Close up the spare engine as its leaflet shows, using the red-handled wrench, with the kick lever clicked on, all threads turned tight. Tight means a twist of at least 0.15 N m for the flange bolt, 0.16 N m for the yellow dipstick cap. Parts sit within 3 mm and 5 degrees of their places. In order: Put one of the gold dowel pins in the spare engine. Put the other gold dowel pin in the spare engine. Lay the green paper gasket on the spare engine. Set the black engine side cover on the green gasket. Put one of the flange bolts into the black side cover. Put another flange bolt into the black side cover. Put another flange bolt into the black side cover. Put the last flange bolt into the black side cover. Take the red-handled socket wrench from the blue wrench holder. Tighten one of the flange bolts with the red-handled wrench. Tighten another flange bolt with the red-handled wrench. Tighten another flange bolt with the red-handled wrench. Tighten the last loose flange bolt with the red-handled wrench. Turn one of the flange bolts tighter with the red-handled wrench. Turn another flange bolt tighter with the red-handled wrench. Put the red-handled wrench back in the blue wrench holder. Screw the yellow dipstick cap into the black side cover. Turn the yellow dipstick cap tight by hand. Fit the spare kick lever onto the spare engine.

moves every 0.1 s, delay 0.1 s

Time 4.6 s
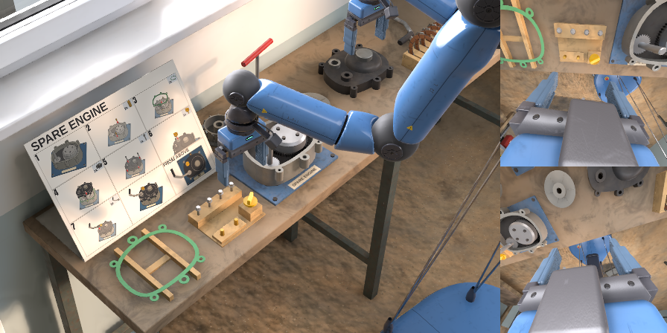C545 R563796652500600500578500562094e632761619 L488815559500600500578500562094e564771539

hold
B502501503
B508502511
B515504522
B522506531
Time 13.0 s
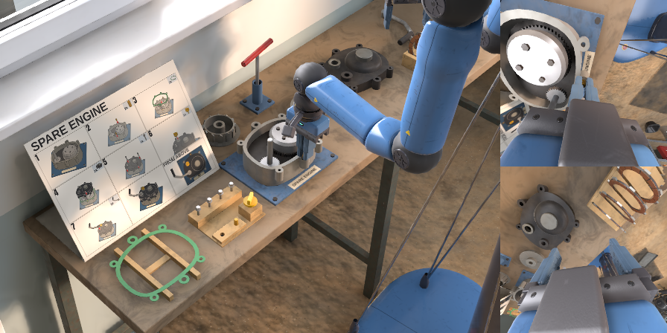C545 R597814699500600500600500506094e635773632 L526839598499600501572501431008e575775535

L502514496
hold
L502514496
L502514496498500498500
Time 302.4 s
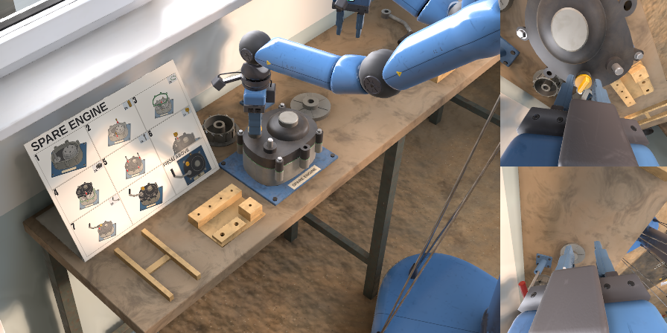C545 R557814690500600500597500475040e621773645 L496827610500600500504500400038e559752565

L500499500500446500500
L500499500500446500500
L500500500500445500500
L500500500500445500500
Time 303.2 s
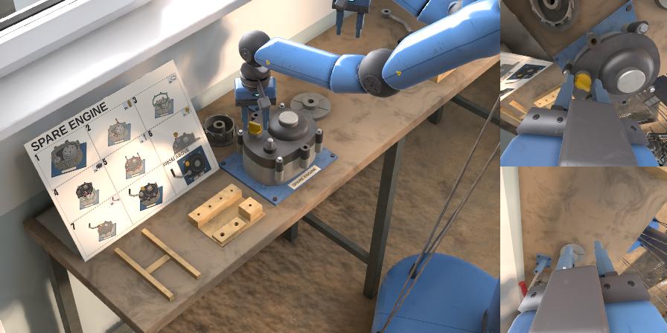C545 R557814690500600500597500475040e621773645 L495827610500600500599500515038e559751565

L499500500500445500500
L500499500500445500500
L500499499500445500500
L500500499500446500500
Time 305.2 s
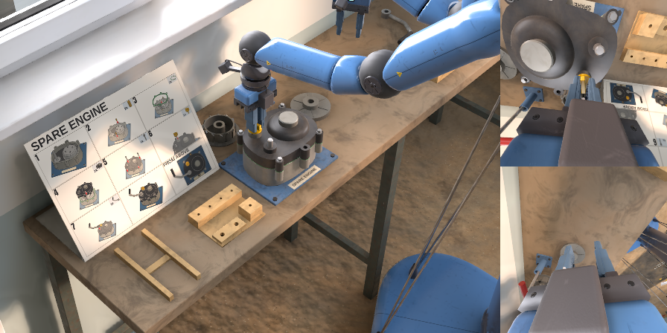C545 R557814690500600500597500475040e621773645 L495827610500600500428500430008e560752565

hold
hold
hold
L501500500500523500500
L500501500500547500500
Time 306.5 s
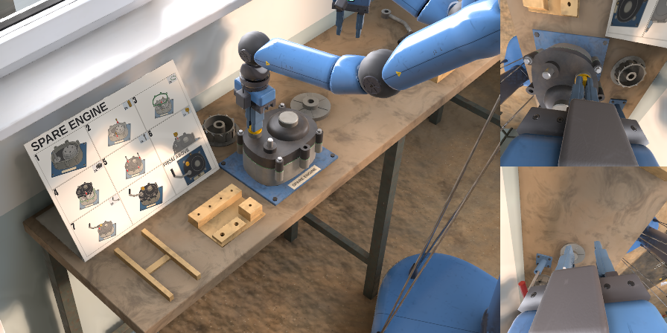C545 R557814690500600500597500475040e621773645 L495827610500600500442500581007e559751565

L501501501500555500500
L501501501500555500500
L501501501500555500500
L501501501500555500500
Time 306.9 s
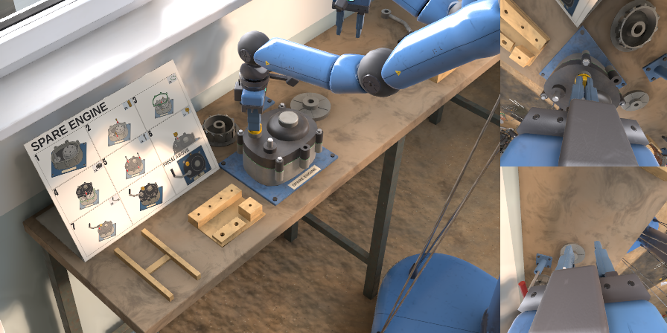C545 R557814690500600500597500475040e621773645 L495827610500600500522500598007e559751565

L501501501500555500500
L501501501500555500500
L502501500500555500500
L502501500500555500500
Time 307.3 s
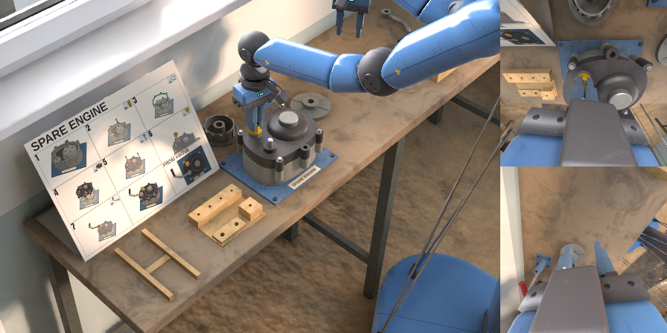C545 R557814690500600500597500475040e621773645 L495827610500600500588500548007e559751565

L502501500500555500500
L502501500500555500500
L501501500500555500500
L501501500500555500500
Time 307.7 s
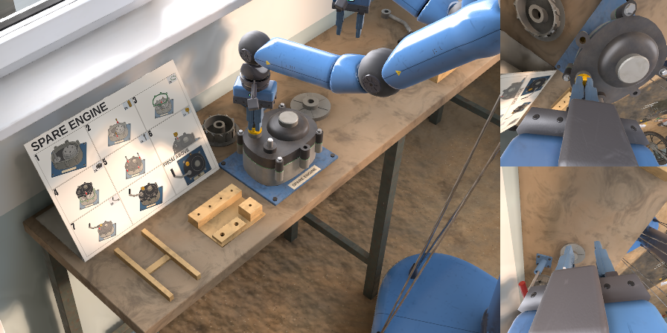C545 R557814690500600500597500475040e621773645 L495827610500600500594500467007e559751565

L501501500500555500500
L501501500500555500500
L501501500500554500500
L501501500500555500500
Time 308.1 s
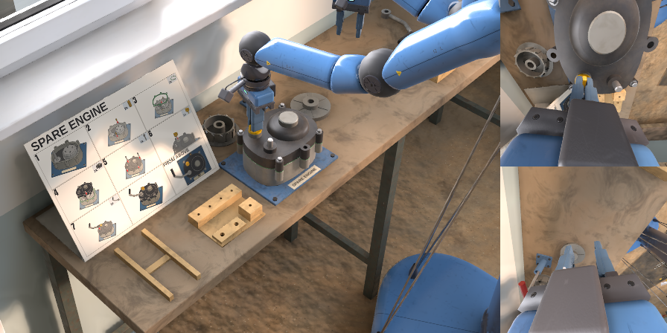C545 R557814690500600500597500475040e621773645 L495827610500600500538500407007e559751565

L501501500500555500500
L501501500500551500500
L501501500500532500500
hold
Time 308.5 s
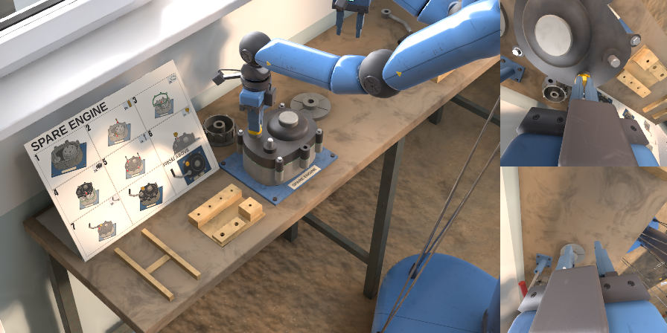C545 R557814690500600500597500475040e621773645 L495827610500600500463500407007e559752565

hold
hold
L501501500500500500531
hold
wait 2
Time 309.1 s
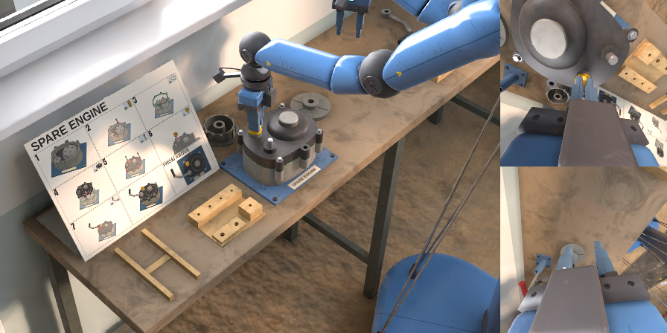C545 R557814690500600500597500475040e621773645 L495827610500600500459500409009e559752565

hold
L500499500
L500499500500489500500
L500499500500468500500
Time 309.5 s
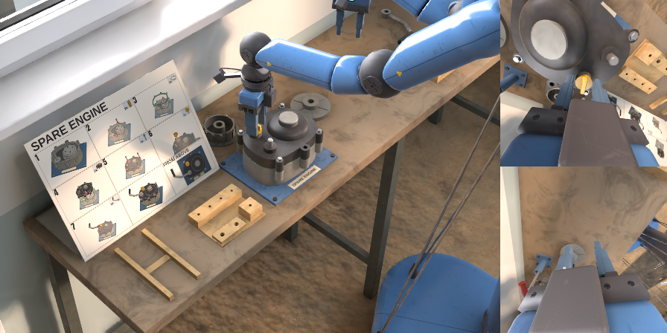C545 R557814690500600500597500475040e621773645 L496828610500600500459500409038e560752565

L500499501500453500500
L500499501500449500500
L500500500500449500500
L500500500500449500500
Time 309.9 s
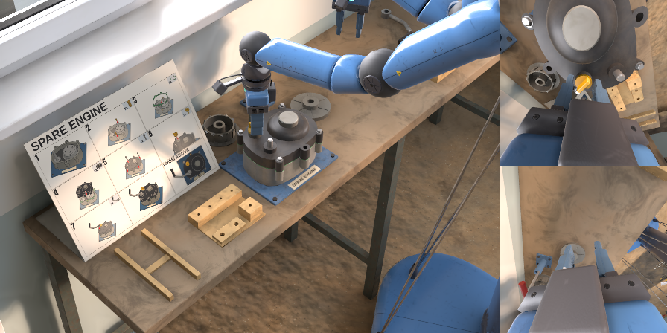C545 R557814690500600500597500475040e621773645 L496827610500600500520500402038e559752565

L500499500500449500500
L500499500500449500500
L500500500500450500500
L499500500500450500500
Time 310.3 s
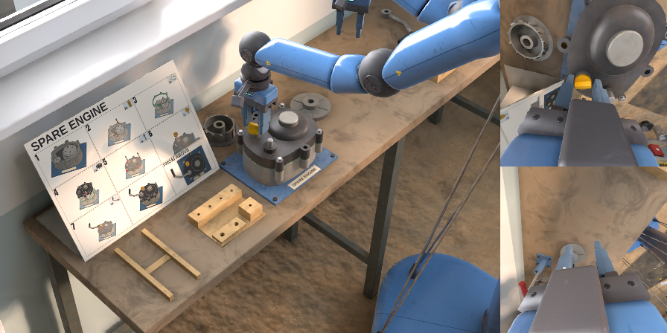C545 R557814690500600500597500475040e621773645 L496827610500600500584500445038e559751565

L499499500500449500500
L500499500500449500500
L500500500500449500500
L500500500500449500500
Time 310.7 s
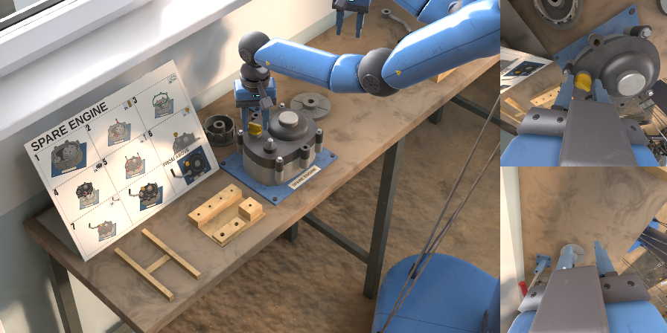C545 R557814690500600500597500475040e621773645 L495827610500600500598500520038e559751565

L500499500500449500500
L500499500500449500500
L500500500500461500462
L500500500500482500500
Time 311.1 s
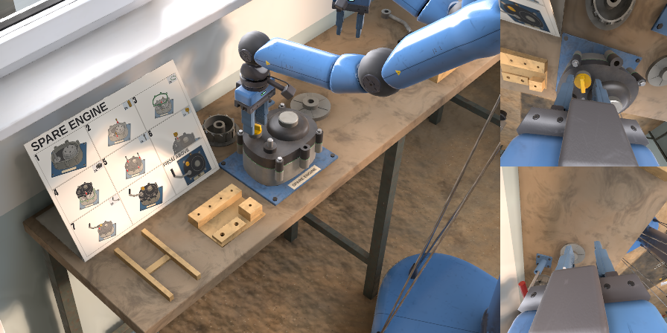C545 R557814690500600500597500475040e621773645 L495827610500600500555500584038e559751565

hold
hold
hold
hold
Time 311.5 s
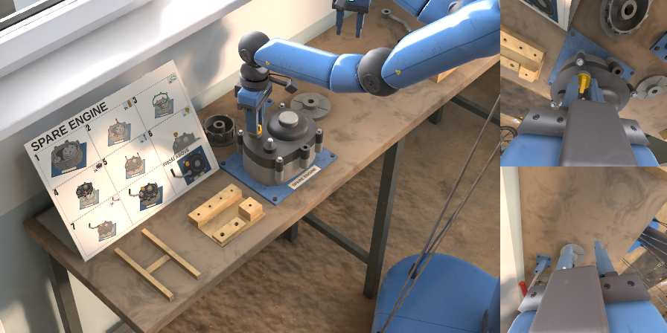C545 R557814690500600500597500475040e621773645 L495827610500600500541500591015e559751565

hold
hold
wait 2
L501500500500522500500
L501500501500541500500
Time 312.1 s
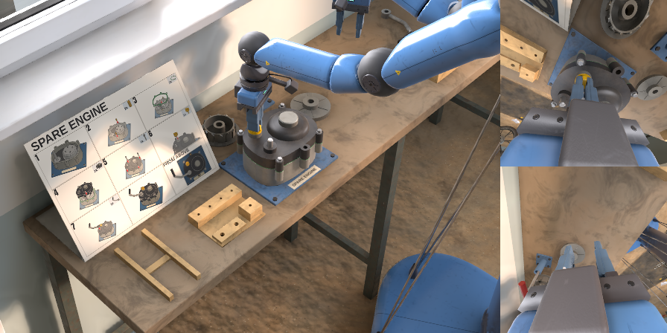C545 R557814690500600500597500475040e621773645 L495827610500600500541500591007e559751565

L501500501500530500500
hold
hold
hold
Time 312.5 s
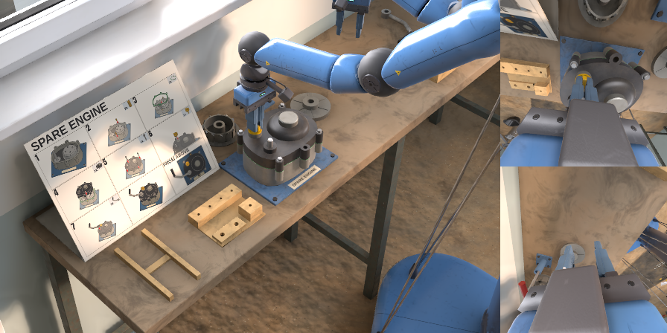C545 R557814690500600500597500475040e621773645 L495827610500600500572500569007e559751565

L501500501500502500517
hold
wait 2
L500500500
hold
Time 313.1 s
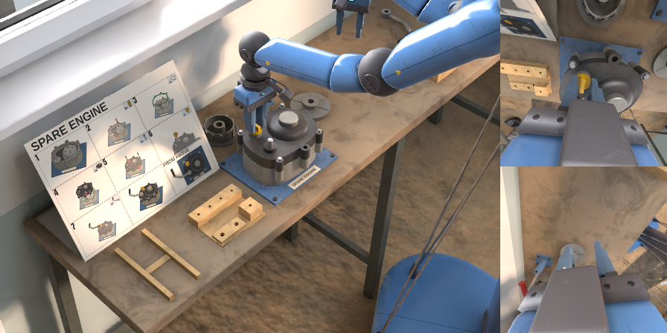C545 R558814690500600500597500475040e621773645 L495828610500600500573500568024e559751565

hold
hold
hold
hold
L500499499
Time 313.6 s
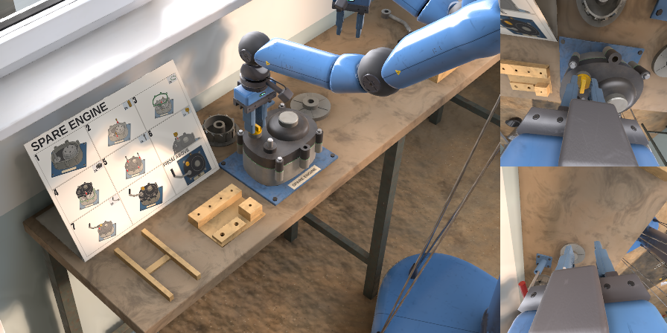C545 R557814690500600500597500475040e621773645 L495828610500600500573500568024e559751565

hold
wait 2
L500490500
L501481497500499500500
L504482485500496500500
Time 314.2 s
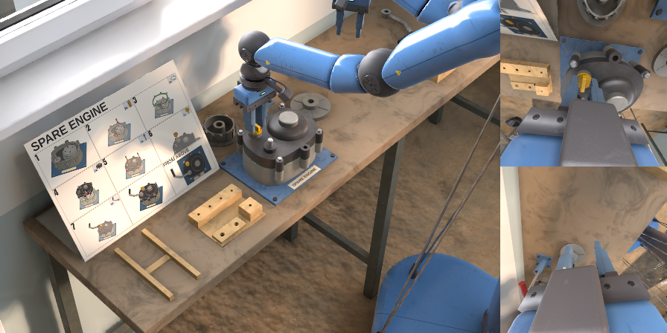C545 R557814690500600500597500475040e621773645 L495826610500600500573500568024e559752565

L507487470500493500500
L508490456500490500500
L510492447500488500500
L511494443500487500500
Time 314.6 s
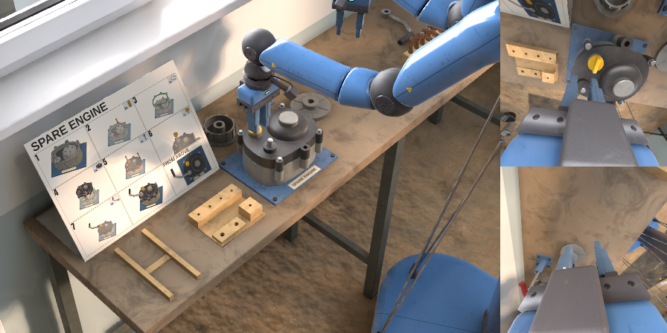C545 R557814690500600500597500475040e621773645 L498819598500600500566500575024e566760556

L511496443500487499500
L511497443499487499500
L511496443499487500500
L511497442500486500500
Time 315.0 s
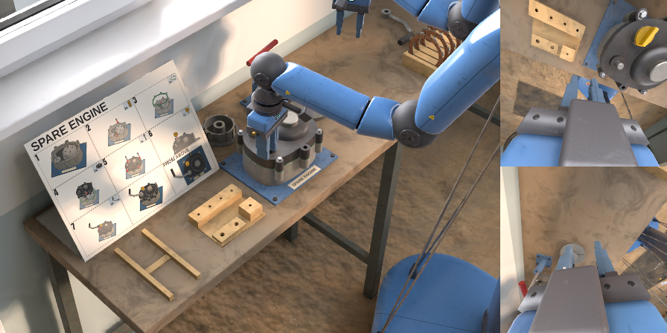C545 R557814690500600500597500475040e621773645 L503817573500600500550500586024e576768543

L511497442500486500500
L511497442499487499500
L511498444499488499500
L509498452499489500500
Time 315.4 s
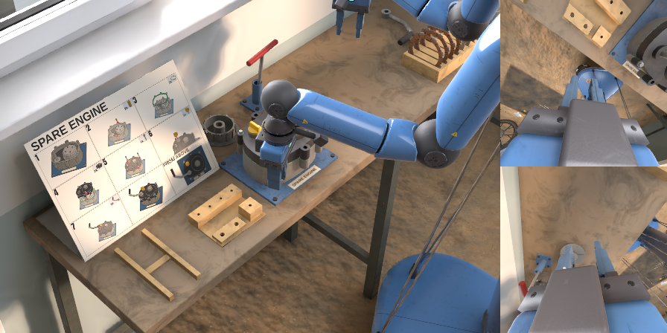C545 R557814690500600500597500475040e621773645 L508815548500600501532500595024e585772534

L507498461499491500500
L506499466499492500500
L506499468500493500500
L506499469500493500500
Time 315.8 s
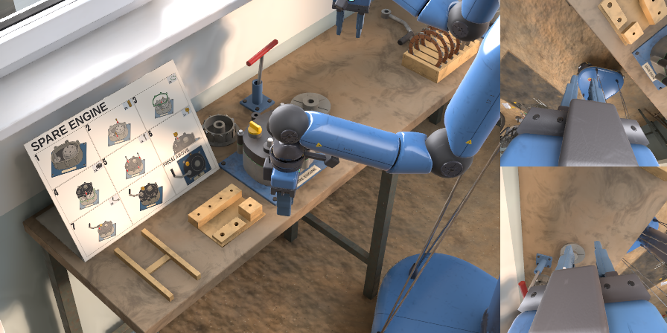C545 R557814690500600500597500475040e621773645 L511814529500600500517500598024e590773529

L506498471499493500500
L504499483
L501500495
hold
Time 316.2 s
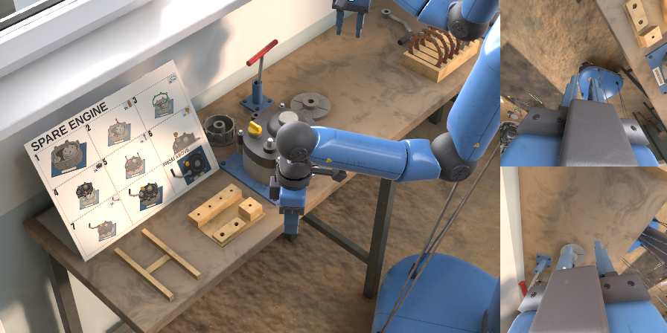C545 R557814690500600500597500475040e621773645 L514814518500600500509500600024e591773527

hold
hold
hold
R501502500 L500502499
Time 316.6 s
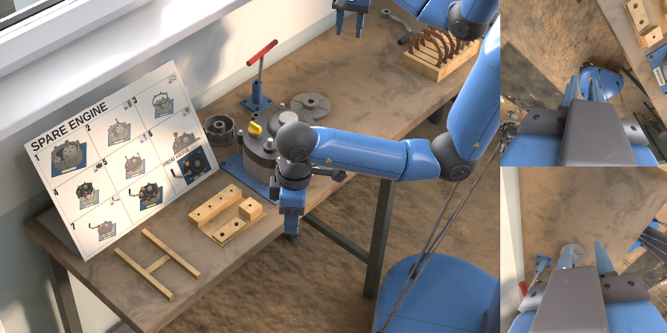C545 R557814690500600500597500475040e621773645 L514814518500600500509500600024e591773527

R501509500e500509500 L500509499e500509500
R500517500e500518500 L501517500e500518500
R500520500e500521500 L500520501e500521500
R499518500e500520500 L499518501e499520500
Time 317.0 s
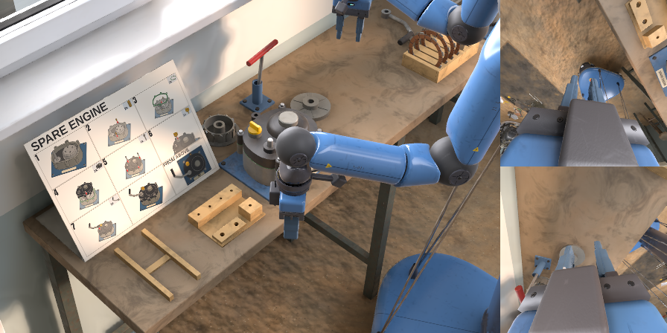C545 R558819690500600500597500475040e621777645 L514818518500600500509500600024e591777527

R500513500e500515500 L500513500e499515500
hold
hold
hold
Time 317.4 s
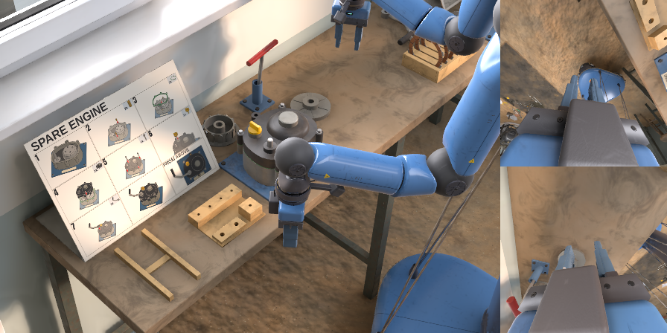C545 R557824690500600500597500475040e621784645 L514824518500600500509500600024e591784527

hold
hold
B499499502
B496495513
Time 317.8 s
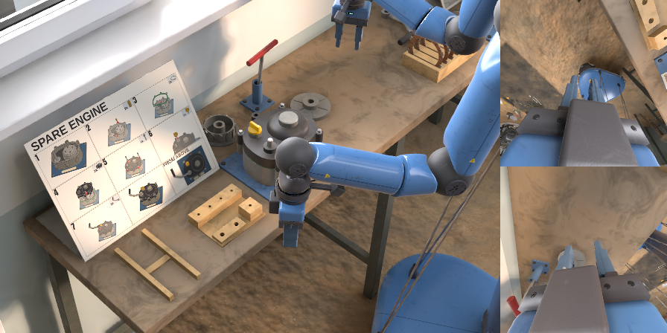C545 R558824690500600500597500475040e621783645 L514824518500600500509500600024e591783527

B491487531
B486480547
B483475556
B483474557
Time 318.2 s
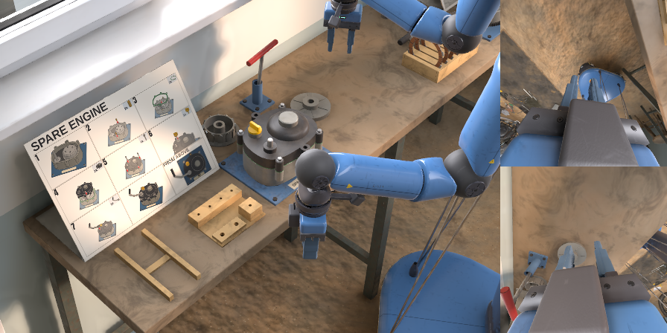C545 R551824685500600500599500486040e620783647 L526824509500600500498500600024e600783527

B485477552
B489483541
B494490524
hold
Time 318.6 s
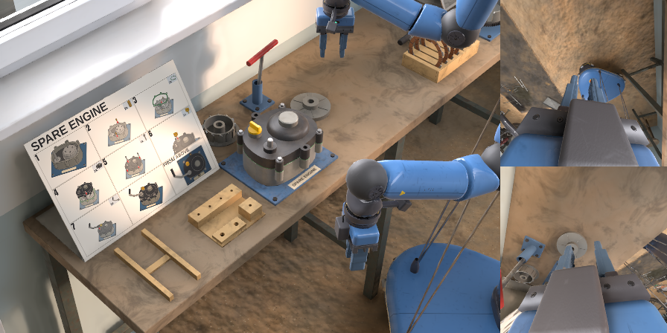C545 R546824679500600500600500501040e618783651 L547823502500600499483501599024e618783530

hold
hold
hold
hold
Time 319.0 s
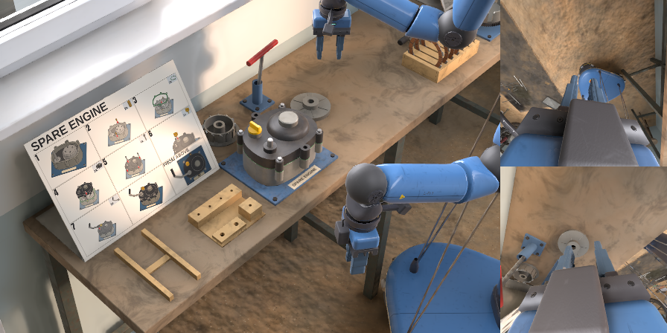C545 R544824678500600500600500501040e617783651 L546824500500600500483500599024e619783530

hold
hold
hold
hold
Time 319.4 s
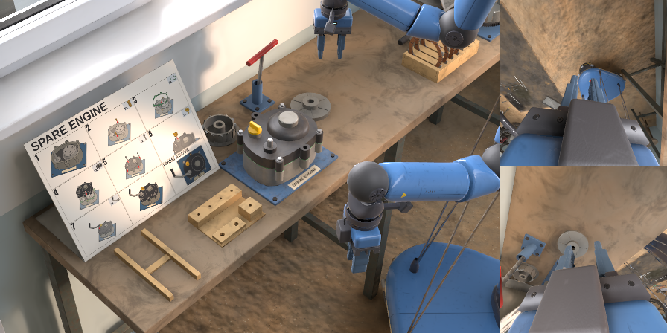C545 R545824679500600500600500501040e617783651 L546824501500600500483500599024e619783530

hold
R508502514500497500500
R516504528501493500500
R519506533501492500500
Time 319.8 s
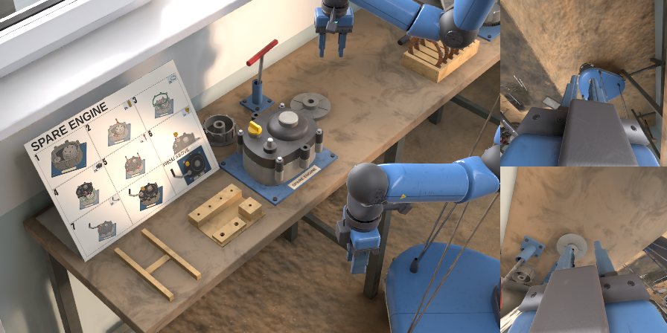C545 R547825683500600500600500504040e618783651 L546824501500600500483500599024e619783530

R518506533501492500503
R518505533501492500500
R520505535502492500500
R524507543502490500500
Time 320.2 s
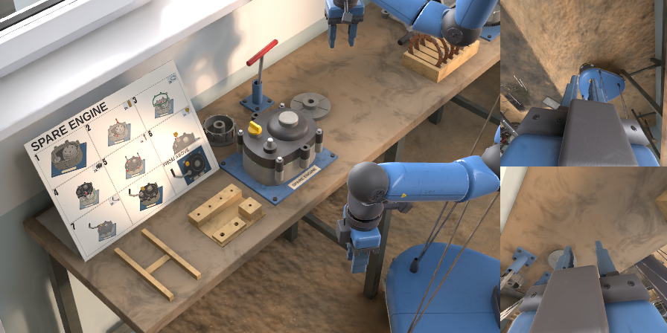C545 R555827698500600501599500517043e620784654 L546824501500600500483500599024e619783530

R528509551502488500500
R530510554502487500500
R530511554502487501500
R529510555502487501503
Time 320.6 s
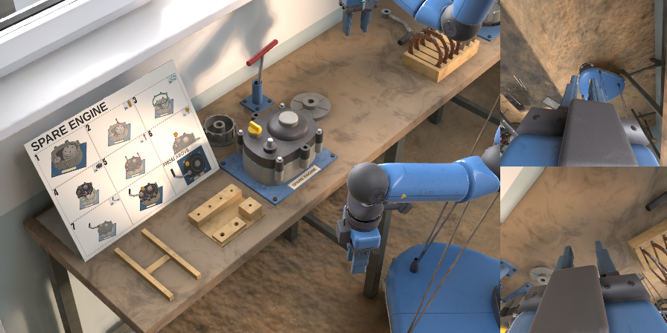C545 R567832720498600503594500535043e621783659 L546824501500600500483500599024e619783530

R529511554503487500500
R529511554503487500500
R529511554502487501500
R529512554502487501500
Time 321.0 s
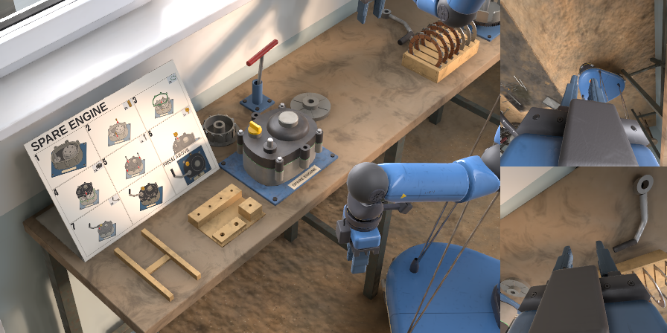C545 R580837745496600505585500553046e620781669 L546824501500600500483500599024e619783530

R529514554502487501500
R527516552502487501500
R525516548502488501500
R519516536502491500500
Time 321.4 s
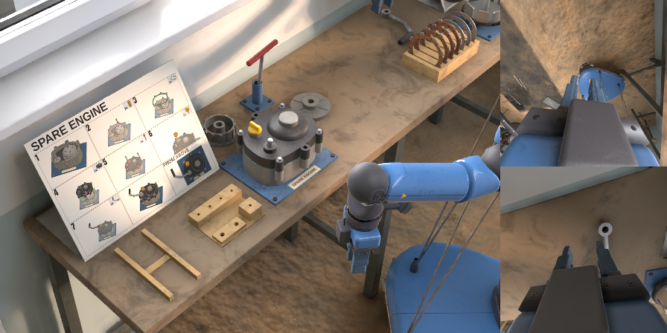C545 R592844768493600506572501569046e620774687 L546824501500600500483500599024e619783530

R512515523502493500500
R505509511
hold
hold
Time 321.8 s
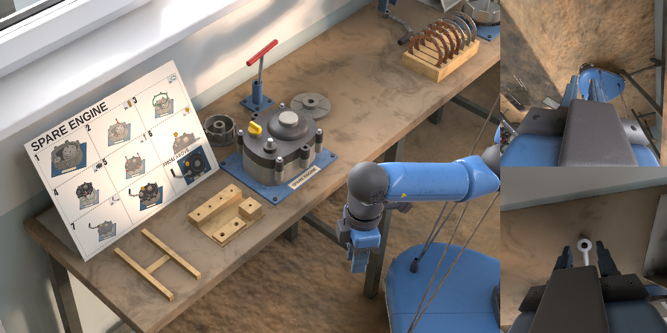C545 R597849777492599507566500575046e621766699 L546824501500600500483500599024e619783530

hold
hold
hold
R500508500
R501515500
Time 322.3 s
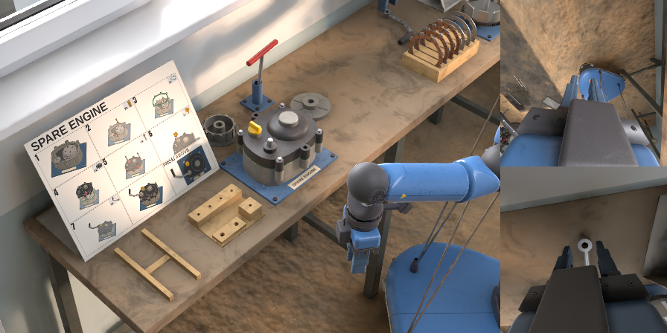C545 R597849777492599507566500575046e621766699 L546824501500600500483500599024e619783530

R501516500
R501514501
R501508500
hold
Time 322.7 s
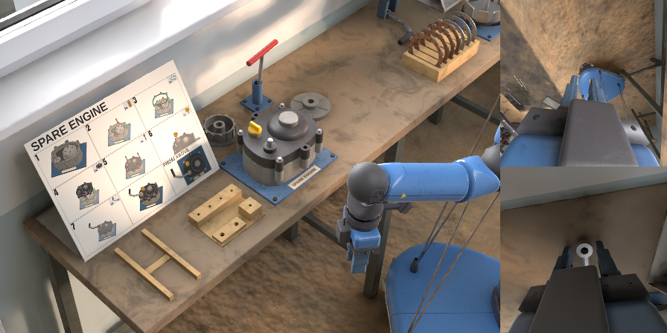C545 R597856777492599507566500575046e620763703 L546824501500600500483500599024e619783530

R500500500
R500500500500500500460
R500499500500500500460
R500500500500500500460
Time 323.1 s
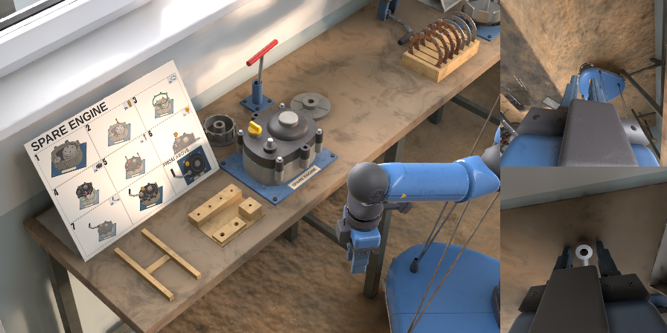C545 R597856777492599507566500575046e620762704 L546824501500600500483500599024e619783530

hold
R500499500500500500460
R500499499500500500469
hold
